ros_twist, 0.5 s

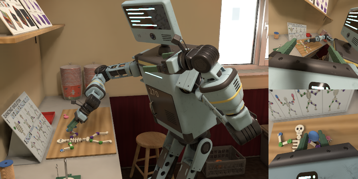R 530 -310 885, 69 -13 -71, -19 -98 -1, 35. L 334 336 1354, 30 -94 -16, -90 -33 27, 110. Base. Camera 868 1186 1528, -44 -86 -27, -89 46 -2

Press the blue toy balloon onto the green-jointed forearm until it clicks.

right_twist: {linear: {x: 0.134, y: 0.170, z: -0.015}, angular: {x: 0.00, y: -0.01, z: -0.70}}
right_gripper: {position: 0.000}
left_twist: {linear: {x: 0.000, y: 0.000, z: 0.000}, angular: {x: 0.00, y: 0.00, z: 0.00}}
left_gripper: {position: 0.110}
cmd_vel: {linear: {x: 0.000, y: 0.000}, angular: {z: 0.000}}
